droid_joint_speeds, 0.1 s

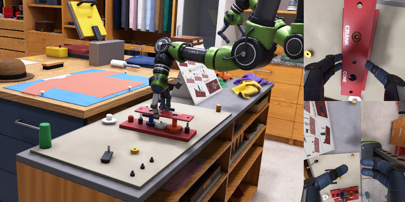R joints 25 -11 143 16 -98 160, 363 -322 324, -5 0 -100, -100 -4 5, 25, tips 0 -22 129, 12 21 131, -12 21 131. L joints -13 3 88 -32 -102 -77, 463 175 92, -2 -11 -99, -8 99 -11, 48, tips 0 32 145, 12 -33 147, -12 -33 146. Torso joints 823. Base. Camera -113 1282 480, 47 -84 -27, -87 -50 5

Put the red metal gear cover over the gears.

[0.01, 0.00, 0.00, 0.01, 0.00, 0.00, 0.80, 0.000, 0.000, 0.000, 0.000, 0.000, 0.000, 0.000, 0.000, 0.000, 0.18, -0.07, 0.06, 0.27, 0.16, -0.11, 0.74, 0.000, 0.000, 0.000, 0.000, 0.000, 0.000, 0.000, 0.000, 0.000, 0.000, 0.000, 0.000, 0.00]
